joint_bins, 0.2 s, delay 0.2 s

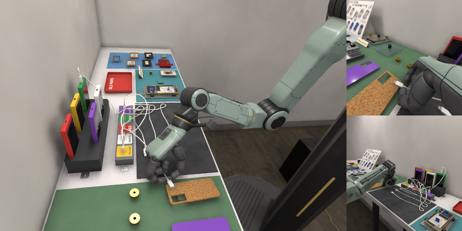R joints -54 13 101 27 -77 1, 300 536 9, -37 22 -90, 44 90 4, 9, tips 22 36 129, 23 76 130, 8 52 89, -13 48 80. Torso joints 623. Base. Camera 107 832 532, 44 -66 -61, -79 -61 9

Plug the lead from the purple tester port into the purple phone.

128 128 128 128 128 128 19 128 128 128 128 128 128 128 128 128 128 128 128 128 128 128 128
